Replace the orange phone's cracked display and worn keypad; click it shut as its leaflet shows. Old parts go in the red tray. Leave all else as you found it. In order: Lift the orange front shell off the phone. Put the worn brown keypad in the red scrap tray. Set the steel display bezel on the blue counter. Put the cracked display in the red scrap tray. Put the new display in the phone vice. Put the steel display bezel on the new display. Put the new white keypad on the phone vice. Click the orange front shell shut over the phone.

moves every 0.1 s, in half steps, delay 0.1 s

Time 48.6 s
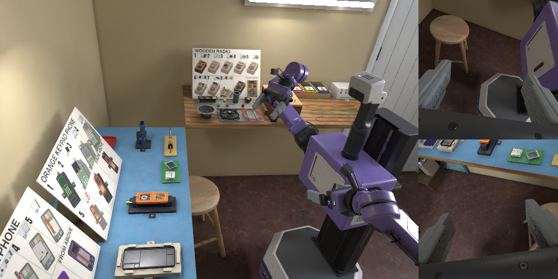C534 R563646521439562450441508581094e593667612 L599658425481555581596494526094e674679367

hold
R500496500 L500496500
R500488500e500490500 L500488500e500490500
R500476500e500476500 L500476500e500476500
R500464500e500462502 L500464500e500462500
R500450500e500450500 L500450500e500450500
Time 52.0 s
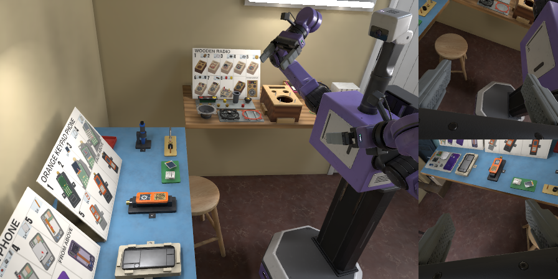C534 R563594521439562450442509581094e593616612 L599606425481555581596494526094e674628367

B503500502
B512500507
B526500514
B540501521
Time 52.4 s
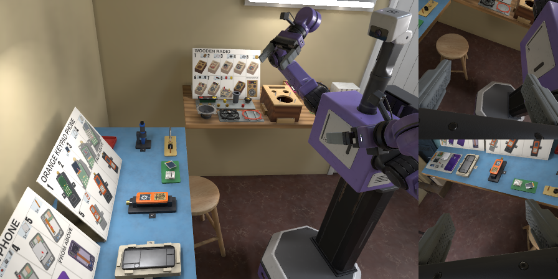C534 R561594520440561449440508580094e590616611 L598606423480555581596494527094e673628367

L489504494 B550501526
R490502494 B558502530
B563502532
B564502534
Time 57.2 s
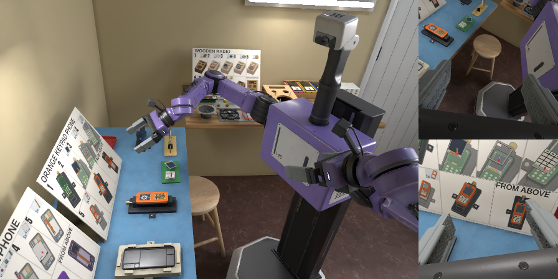C534 R442663482422556473460487590094e514639575 L563606390465555576589494546094e648628350

R546602560493550448500
R541578548495540460500e498512500
R532554536498530472500
R523534522500520482500
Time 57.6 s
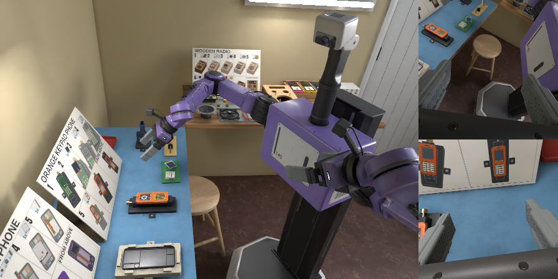C534 R448679491435575489483499598094e514640576 L563606390465555576589494546094e648628350

hold
hold
hold
hold
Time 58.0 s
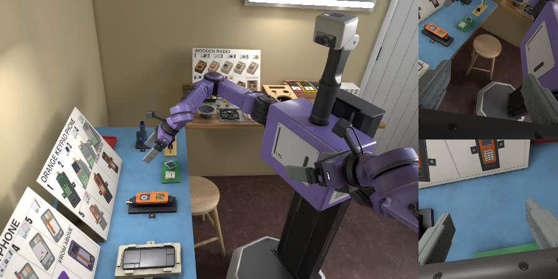C534 R450682493439579493489500599094e514641575 L563606390465555576589494546094e648628350

hold
L498502500500498498500
L487506497497496495500
R500500500 L468516495493488487500
L443530490487480478500
L417544487483470469500e450462497
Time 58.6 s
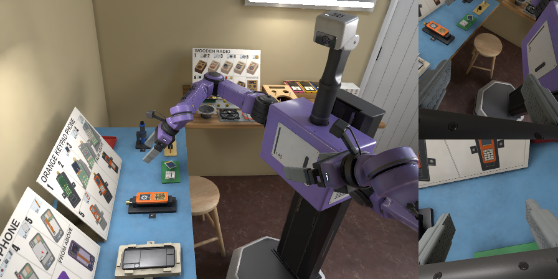C534 R450682493439579494489500599094e514641575 L561607389465557574588492548094e647627349

L394558484478460464500e432454499
L373572483473450459500e414450500
L355586483466442458500e395446505
L339600486462436459500e374448511
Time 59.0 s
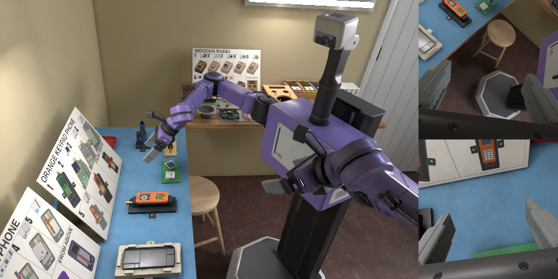C534 R450682493439579494489500599094e514641575 L550613387464568564578484561094e638620349

L326610493457434464500e357454521
L319618505455432473500e343466530
L314624520455434483500e331478543
L313626543457436493500e326498555
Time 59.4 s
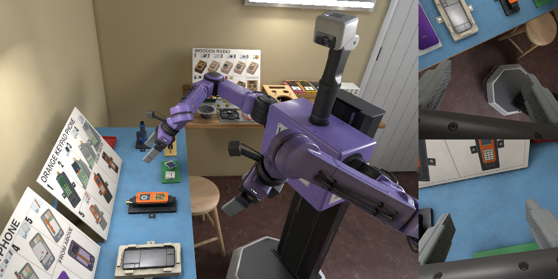C534 R450682493439579494489500599094e514641575 L522631385465588532546486588094e618612351

L315628569462442504500e324516567
L323626596469448515500e329534579
L335624624475456524500e339550589
L351616650483464533500e353562596
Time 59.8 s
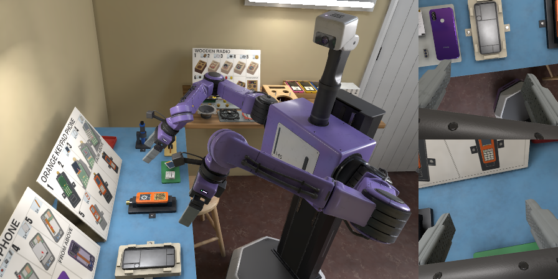C534 R450682493439579494489500599094e514641575 L493650393463593501515505599094e591613361

L371608670492472537500e369570603
L392596681500478539500e390572604
L416584684508484537500e410572602
L437570680512490534500e427570596
